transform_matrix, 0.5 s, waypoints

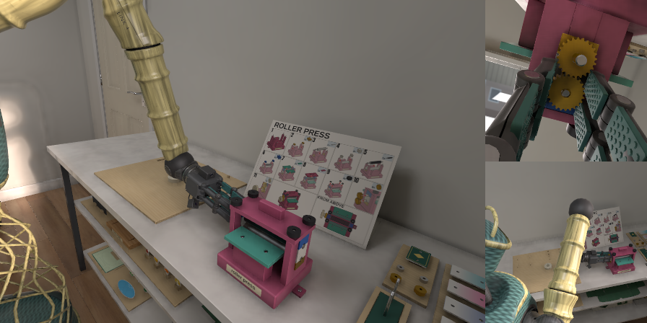R 796 -329 116, 50 -85 -18, 86 51 -1, 29. Base. Camera 634 -856 442, 30 89 -35, 95 -29 7
matrix: -0.099 0.863 0.496 0.796 0.153 0.505 -0.849 -0.329 -0.983 -0.008 -0.182 0.116; gripper: 0.029
base: 0.000 0.000 0.000

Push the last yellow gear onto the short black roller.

matrix: -0.102 0.863 0.496 0.799 0.145 0.506 -0.850 -0.335 -0.984 -0.014 -0.177 0.116; gripper: 0.015
